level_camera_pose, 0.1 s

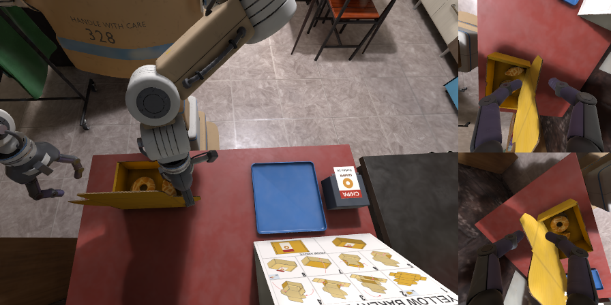R -379 547 129, 1 99 -15, 50 13 86, 36, tips 0 -27 146, 0 26 146. L -87 550 123, 0 99 -13, 38 -12 -92, 45, tips 0 33 146, 0 -29 146. Base. Camera 800, 4 93 37, 100 -5 0
R405637282501599485550513586036t500500500i500500500 L478637281500599487538488408045t500500500i500500500 B500500500

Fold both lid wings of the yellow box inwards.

R406638277501599487532512594039i500502500 L478638278500599487530488405039t500497500i500504500
